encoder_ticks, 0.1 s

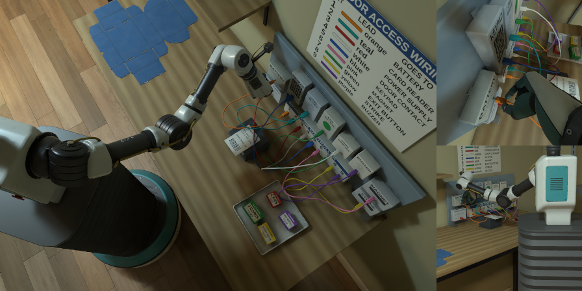R joints 46 31 61 -6 -96 128, 545 -603 162, 57 -14 -81, -66 -67 -35, 3, tips 15 33 124, 16 58 126, 7 44 71, -10 41 64, -22 40 57. Torso joints 387. Base. Camera -108 -664 1216, 33 15 -93, 29 -95 -5
2573,2402,2745,1976,956,3499,3,15,33,124,16,58,126,7,44,71,-10,41,64,-22,40,57,387,0,0,2048

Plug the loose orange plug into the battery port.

2571,2403,2749,1977,953,3500,0,15,37,123,17,54,125,6,44,71,-10,41,63,-21,40,57,387,0,0,2048
